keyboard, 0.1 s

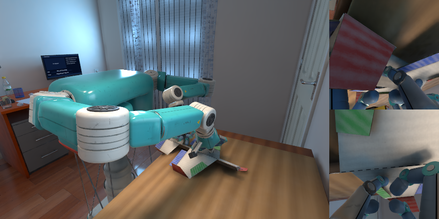R 167 374 562, 30 85 44, -8 -43 90, 5, tips 0 1 123, 19 0 91, 0 19 91, -20 0 91. L 81 382 628, 24 88 -40, 70 13 70, 7, tips 0 0 123, 19 0 91, 0 -20 91, -19 0 91. Base. Camera 1220, -1 34 94, 100 3 0

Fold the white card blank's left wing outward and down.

R> z16 L> x1
